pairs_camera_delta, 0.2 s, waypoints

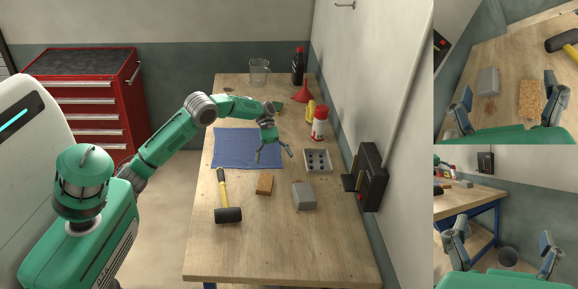R -66 563 852, 88 -21 42, 45 62 -64, 116. L 229 61 1407, 13 91 -39, -98 18 9, 116. Base. Camera 1057, -4 -79 -61

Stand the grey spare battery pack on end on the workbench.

R: position x=+0 y=+0 z=+0 rotation rx=+0.0 ry=+0.0 rz=-0.1 | L: position x=+44 y=-5 z=+10 rotation rx=+5.2 ry=-2.4 rz=+2.8
